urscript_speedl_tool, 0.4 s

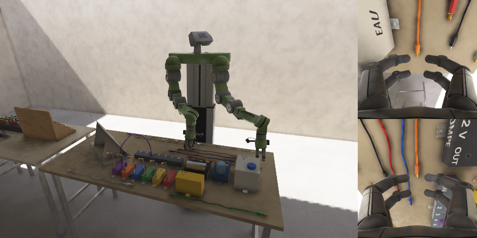R 55 747 1271, -6 100 2, -33 0 -94, 26, tips 18 -21 131, 18 21 131, -18 21 131, -18 -21 131. L 498 744 1115, 7 100 -2, 33 -1 94, 26, tips 19 21 131, 18 -21 131, -18 -21 131, -18 21 131. Base. Camera 827, -1 38 93, 100 3 0

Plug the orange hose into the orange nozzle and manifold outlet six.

speedl(in_tool([0.013, 0.000, 0.028, 0.00, -0.01, -0.01]), a=5) # right
rq_move(202) # right
set_thumb([0.000, 0.000, 0.000]) # right
set_index([0.000, 0.000, 0.000]) # right
set_middle([0.000, 0.000, 0.000]) # right
set_ring([0.000, 0.000, 0.000]) # right
speedl(in_tool([0.013, -0.001, 0.028, 0.00, 0.00, 0.00]), a=5) # left
rq_move(203) # left
set_thumb([0.000, 0.000, 0.000]) # left
set_index([0.000, 0.000, 0.000]) # left
set_middle([0.000, 0.000, 0.000]) # left
set_ring([0.000, 0.000, 0.000]) # left
set_base([0.000, 0.000, 0.000])
